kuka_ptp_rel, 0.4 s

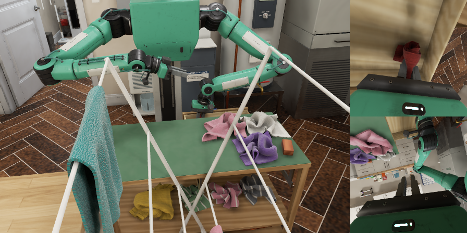R joints 69 42 -80 129 98 -31 161, 391 52 1057, -12 91 -39, -99 -10 8, 13. L joints 43 49 -102 132 -146 69 91, 258 143 715, 0 -18 -98, -1 -98 18, 11. Torso joints 651. Base. Camera 1498 -81 1531, -85 7 -53, 10 99 -4

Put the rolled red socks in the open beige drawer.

R: PTP_REL {A1 0.06, A2 -0.02, A3 0.03, A4 0.01, A5 0.01, A6 -0.03, A7 0.07}
L: PTP_REL {A1 -0.74, A2 -0.05, A3 -0.52, A4 -1.26, A5 -1.33, A6 -6.82, A7 -0.06}
L: GRIP(6.0)
